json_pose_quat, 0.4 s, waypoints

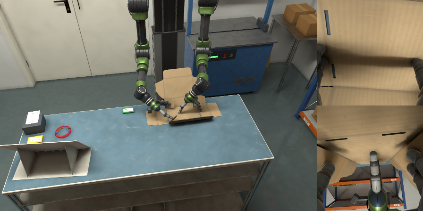R 458 -94 845, 1 82 -57, -100 1 0, 110, tips 0 -64 147, 12 62 148, -12 65 148. L 452 55 816, 1 1 -100, 0 -100 -1, 126, tips 0 75 145, 12 -74 147, -12 -74 146. Base. Camera 1649 -311 2055, -72 9 -69, 15 99 -3
{"right": {"position": [0.458, -0.094, 0.845], "rotation": [0.330, -0.623, 0.631, 0.324], "gripper": 0.110, "thumb": [0.000, -0.064, 0.147], "index": [0.012, 0.062, 0.148], "middle": [-0.012, 0.065, 0.148]}, "left": {"position": [0.452, 0.055, 0.816], "rotation": [0.005, -1.000, -0.001, -0.003], "gripper": 0.126, "thumb": [0.000, 0.075, 0.145], "index": [0.012, -0.074, 0.147], "middle": [-0.012, -0.074, 0.146]}, "base": [0.000, 0.000, 0.000]}

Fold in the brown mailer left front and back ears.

{"right": {"position": [0.458, -0.159, 0.873], "rotation": [0.326, -0.633, 0.624, 0.320], "gripper": 0.126, "thumb": [0.000, -0.078, 0.144], "index": [0.012, 0.075, 0.146], "middle": [-0.012, 0.074, 0.146]}, "left": {"position": [0.451, 0.062, 0.819], "rotation": [0.000, -1.000, -0.001, 0.000], "index": [0.012, -0.071, 0.148], "middle": [-0.012, -0.069, 0.149]}}
